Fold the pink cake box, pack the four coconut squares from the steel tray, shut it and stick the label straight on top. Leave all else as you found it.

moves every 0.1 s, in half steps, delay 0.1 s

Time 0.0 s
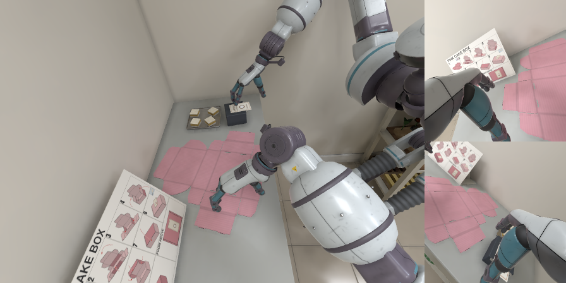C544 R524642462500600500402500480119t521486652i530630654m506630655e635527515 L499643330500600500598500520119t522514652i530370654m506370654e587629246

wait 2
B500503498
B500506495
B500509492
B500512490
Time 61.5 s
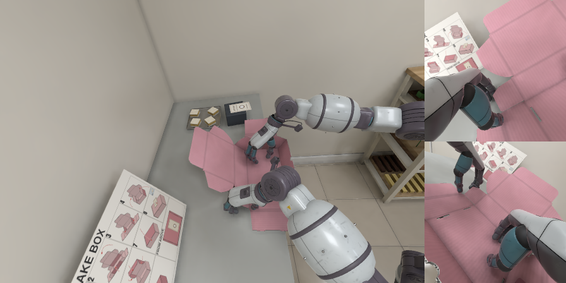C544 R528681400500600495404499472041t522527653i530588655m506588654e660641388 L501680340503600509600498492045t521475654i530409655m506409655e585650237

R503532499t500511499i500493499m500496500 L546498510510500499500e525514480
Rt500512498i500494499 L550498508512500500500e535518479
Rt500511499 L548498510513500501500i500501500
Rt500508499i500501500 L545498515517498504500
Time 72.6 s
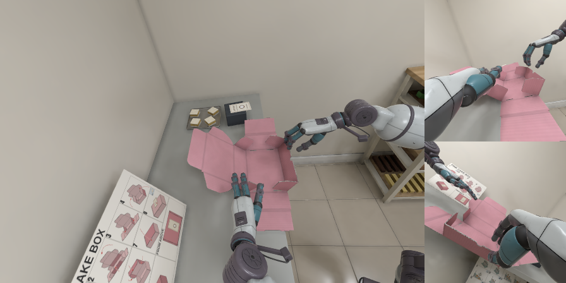C544 R562663395451587504413451506028t522534654i530582654m506582655e716656360 L507667331520586547522543412036t578376594i537326623m506314629e557619187

R496508500t500502500i500498500m500498500 Lt497499501
R487522501t500505499i500499500m500499500
R482532503499500497500t500502500i500500501
R479536503t500502500i500498500m500497500 Lt499500500
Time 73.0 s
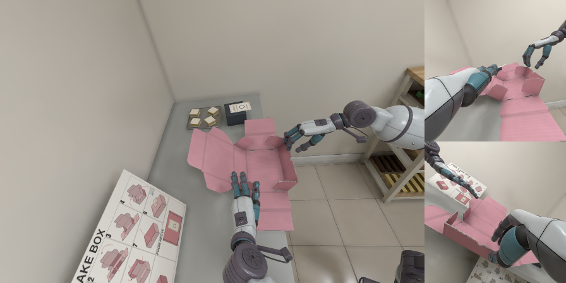C544 R560665395451587504413450506025t522536653i530581654m506581654e715656360 L507667331520586547522543412035t573372592i537323619m506311626e557619187

R478536500t500506499i500496499m500498499 Lt501500500
R478536500t500501500i500498500m500499500 Lt499500500
R484528502501500498500i500499500m500499500 Lt501500500
R492514502 Lt499500500
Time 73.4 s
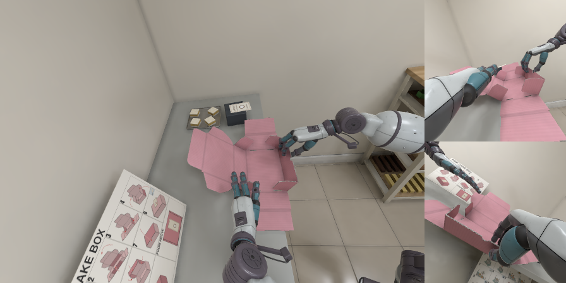C544 R556673395452588504413452507018t522540653i530578654m506579654e711657360 L507667331520586547522543412035t573372592i537323619m506311626e557619187

hold
hold
Rt500503500i500497500m500497500
Rt500505500i500496500m500495500
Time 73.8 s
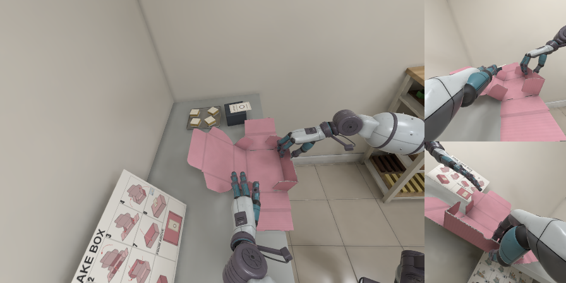C544 R555675396452588504412452506020t522538653i530579654m506578654e710657360 L507667331520586547522543412035t572372592i537323619m506311626e557619187

Ri500496500
Rt500505500i500495500m500495500
Rt500504500i500495500m500495500
Rt500504500i500495500m500495500
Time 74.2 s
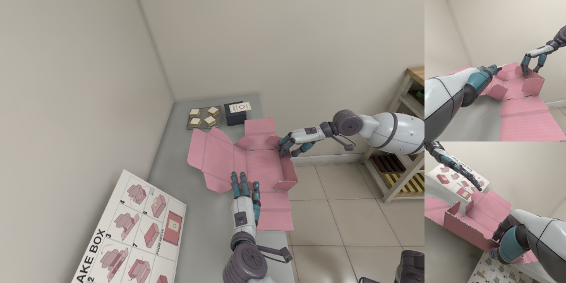C544 R555675396452588504412452506010t522543653i530574655m506573654e710657360 L507667331520586547522543412035t572372592i537323619m506311626e557619187

Rt499505500i500495500m500495500
Rt499505500i500495500m500495500
R497498501498498492500t500501500m500499500 L503506499
R489494502498496477500t502513495i500493497m500496498e456500517 L508520498500498500500
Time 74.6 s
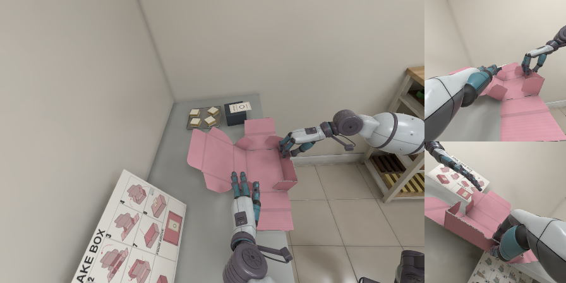C544 R555675396452588504412452506001t521547654i530568655m506568655e710657360 L507667331520586547522543412035t572372592i537323619m506311626e557619187

R481492504497496467500t503527488i499485493m500492495 L511530498
R476492504499496461500t505538481i499478488m501488493 L513532499500498500500
R478494505498498458500i499478489 L514532497
R478494505497498460500t505536483i500477489m501488494 L514532497500498500500
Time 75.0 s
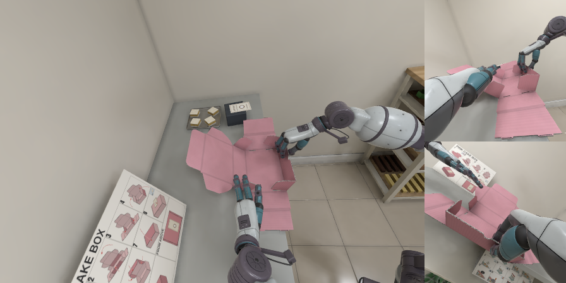C544 R552674396472596501404472504000t522549653i529567654m506567654e698656366 L510672330520586547523543413035t572372592i537323619m506311626e559621186

R476496504499500461500t505535483 L513532499500496500500
R476496504500500460500 L516532498
R480496501500500467500 L511526498
R490496501499500483500 L503512499
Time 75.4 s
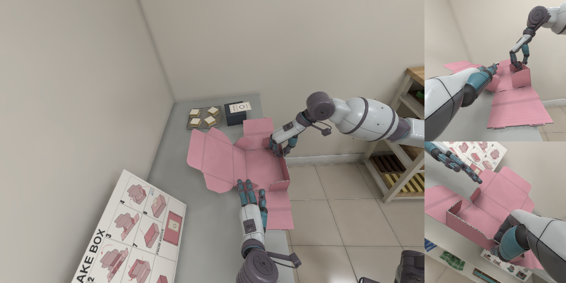C544 R549674397497600500400497504000t521550653i527566654m506567654e679652375 L512679330519586548525543413035t572372592i537323619m506311626e563624186

R498500499
hold
hold
hold
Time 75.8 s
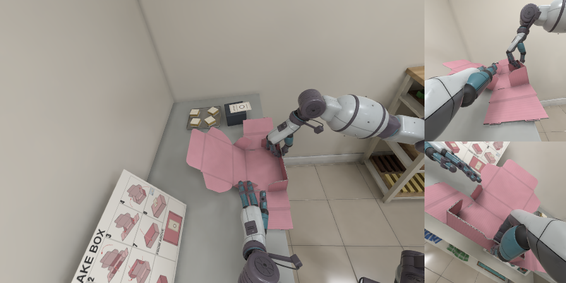C544 R548673397508600499400508504000t521550653i526567654m506567654e675650377 L513681330519586548525543413035t572372592i537323619m506311626e563625186

hold
R497500501 L497500501
hold
R499500502
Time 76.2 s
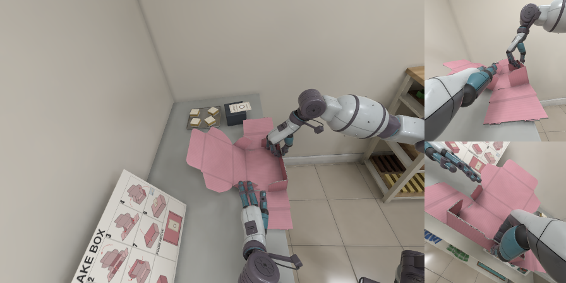C544 R547673397508600499400508504000t521550653i526566654m506567654e674650377 L513681330519586548525543413035t572372592i537323619m506311626e563625186

hold
hold
L495504518
L493510536
L492514545500502500500
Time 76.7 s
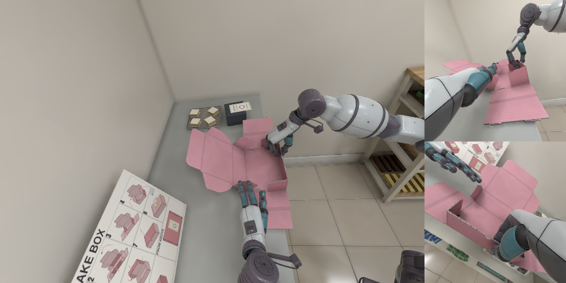C544 R547673397508600499400508504000t520550653i526567654m506567654e674650377 L513681331519586548525543413035t572372592i537323619m506311626e563625188

L493516541499502502500i500501502
L502522534i500500501
L510526528500502500500
L530520519e502506508
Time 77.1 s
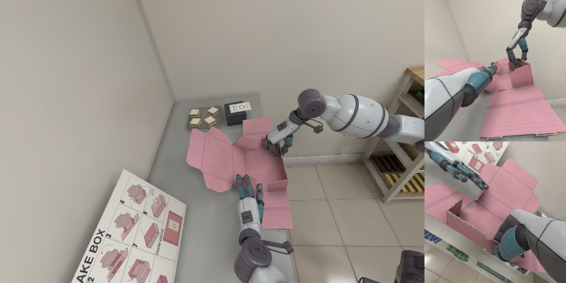C544 R547673397508600499400508504000t521550653i526566654m506567654e674650377 L511684339519586548524543413035t572372592i538323620m506310625e562629197

L551510514e501498487
L560508510497500501500m501505506e505498482
L561512513m501506507
L557518515m501507508
